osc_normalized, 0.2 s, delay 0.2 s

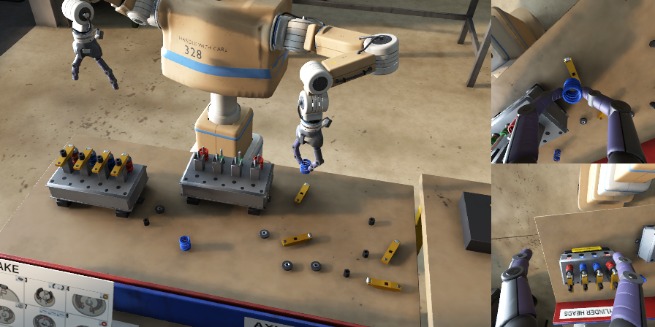R 325 -305 299, 0 0 -100, 0 100 0, 126, tips 0 -74 146, 0 74 147. L 295 395 142, 0 0 -100, 45 89 1, 25, tips 0 20 146, 0 -22 146. Base. Camera 1366 585 1142, -69 -25 -68, -35 94 1

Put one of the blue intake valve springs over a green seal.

[0.000, -0.002, 0.000, 0.000, 0.000, 0.000, -1.00, 0.000, 0.000, 0.000, 0.000, 0.000, 0.000, 0.035, -0.253, 0.111, 0.004, 0.006, 0.020, 0.83, 0.000, 0.000, 0.000, 0.000, 0.000, 0.000, 0.000, 0.000, 0.000]
